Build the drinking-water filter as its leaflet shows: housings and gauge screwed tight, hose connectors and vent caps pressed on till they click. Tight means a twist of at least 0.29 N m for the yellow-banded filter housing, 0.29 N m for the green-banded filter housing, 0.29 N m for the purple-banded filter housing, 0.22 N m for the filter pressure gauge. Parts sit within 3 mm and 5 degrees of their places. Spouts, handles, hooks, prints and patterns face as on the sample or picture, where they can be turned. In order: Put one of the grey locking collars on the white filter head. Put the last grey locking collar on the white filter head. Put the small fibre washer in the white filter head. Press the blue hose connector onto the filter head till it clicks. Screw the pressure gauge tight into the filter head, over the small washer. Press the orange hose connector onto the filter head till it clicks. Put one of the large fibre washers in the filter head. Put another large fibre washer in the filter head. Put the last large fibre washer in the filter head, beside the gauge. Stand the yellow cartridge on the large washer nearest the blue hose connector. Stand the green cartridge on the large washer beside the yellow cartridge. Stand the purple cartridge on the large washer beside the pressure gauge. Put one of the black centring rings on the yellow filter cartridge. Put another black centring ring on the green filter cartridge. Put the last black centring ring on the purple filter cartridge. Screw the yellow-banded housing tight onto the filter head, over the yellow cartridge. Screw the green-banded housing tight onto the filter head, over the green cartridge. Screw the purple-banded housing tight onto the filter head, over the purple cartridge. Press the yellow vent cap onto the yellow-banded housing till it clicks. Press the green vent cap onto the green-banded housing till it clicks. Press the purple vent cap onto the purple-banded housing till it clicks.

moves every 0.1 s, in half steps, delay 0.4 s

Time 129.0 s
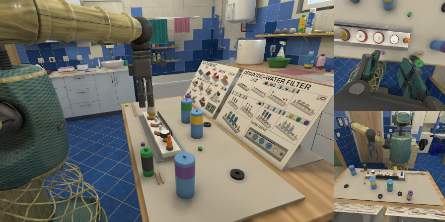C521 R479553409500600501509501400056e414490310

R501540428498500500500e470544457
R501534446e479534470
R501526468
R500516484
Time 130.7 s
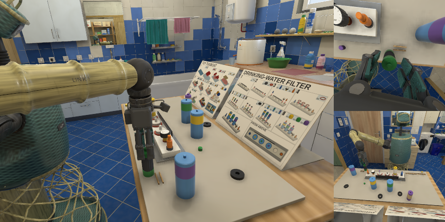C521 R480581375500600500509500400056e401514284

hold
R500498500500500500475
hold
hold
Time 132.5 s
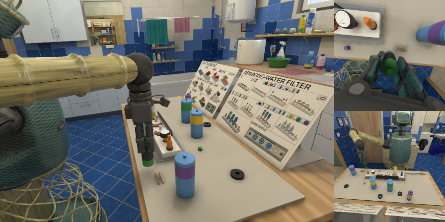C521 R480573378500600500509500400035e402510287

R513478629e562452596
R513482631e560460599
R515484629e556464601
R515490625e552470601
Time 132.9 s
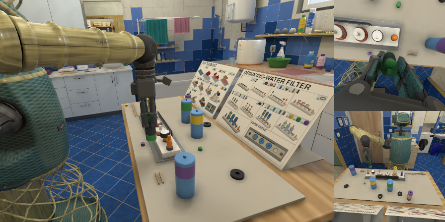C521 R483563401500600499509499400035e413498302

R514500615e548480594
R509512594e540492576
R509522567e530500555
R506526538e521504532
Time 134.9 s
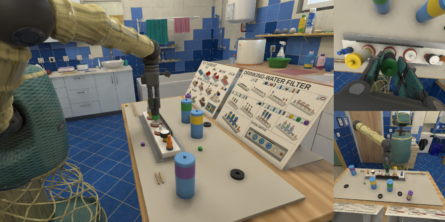C521 R482569451500600500509500400035e435485342

hold
R498502500500500500521
hold
hold
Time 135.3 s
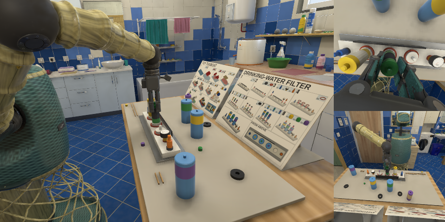C521 R482573451500600500510500400035e437487342

hold
hold
hold
R500484502
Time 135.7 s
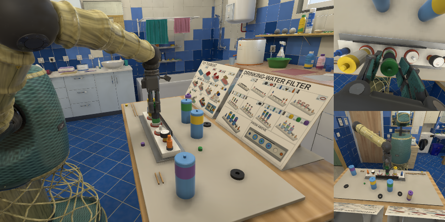C521 R482573451500600500510500400057e437487342

R500466502
R500444500e486484497
R500432502e486482499
R507444511
R517464526
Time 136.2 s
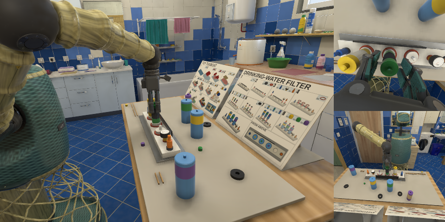C521 R482572451500600500510500400056e437487342

R536488555
R554502581e541508586
R568512602e553518605
R573514609e552524615
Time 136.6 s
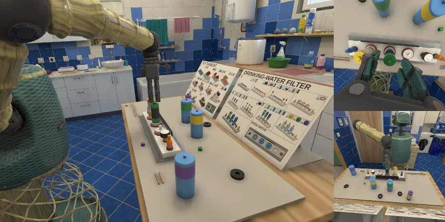C521 R483560452500600500510500400056e434483343

R576516613e548528622
R576518613e543534624
R578518613e537540629
R575518611e531546630
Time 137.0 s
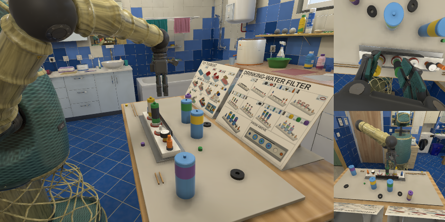C521 R493559468499600500510500400056e442484360

R573518609e525552630
R568520602e518554625
R555524583e513552605
R542524562e508546582
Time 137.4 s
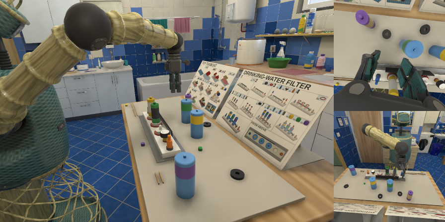C521 R510562492499600499510500400056e451492387

R526524538
R514520517
R504512504
hold
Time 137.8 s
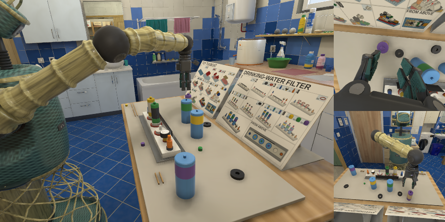C521 R523567513499600500510500400056e455503414

R500500500
hold
hold
hold
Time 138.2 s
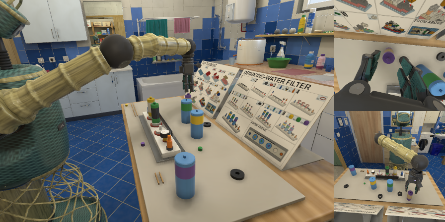C521 R527571518499600500510500400056e456508421

R500498498
hold
hold
hold
R500510502
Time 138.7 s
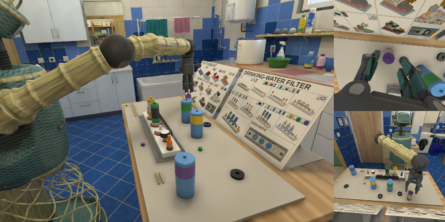C521 R527571518500600500510500400056e456508421

R500522504
R500538504
R500550502
R498550500e512522497
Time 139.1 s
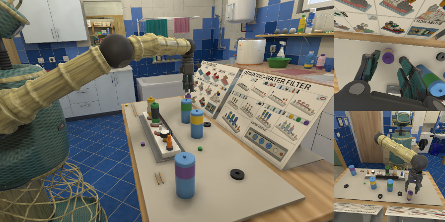C521 R527571518500600500510500400056e456508420

R500540500e510520495
R500526500e508514497
R498516500
R498508500
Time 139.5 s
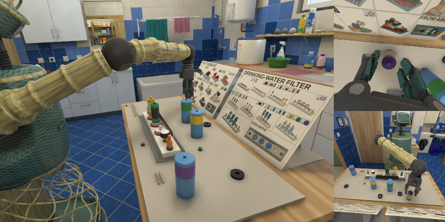C521 R527580519500600500510500400056e457511421

R500504500
hold
hold
R500498500500500500475
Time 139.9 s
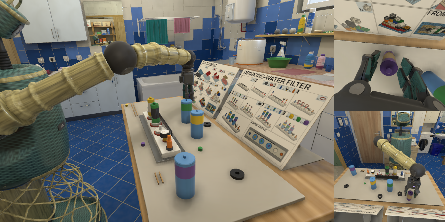C521 R527585519500600500510500400056e459514420

hold
hold
hold
hold
hold
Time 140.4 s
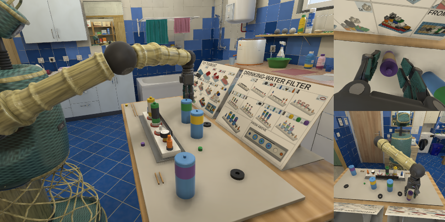C521 R527585519500600500510500400056e459514420

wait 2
R498486500
R498466500
R498434500
R498408500e483466510
R500400498e483468510
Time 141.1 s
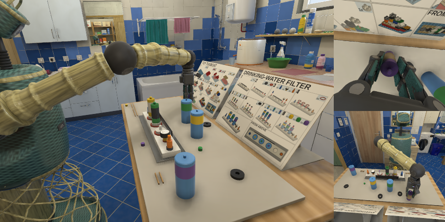C521 R527585519500600500510500400035e459514420

R497408492e484468504
R487424467e487458467
R473440434e490448425
R462458401e491444386
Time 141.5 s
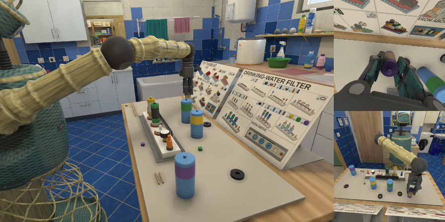C521 R527572519500600500510500400035e456509421

R456472382e486446365
R451484376e482454359
R449488374e476462362
R449490374e471470366
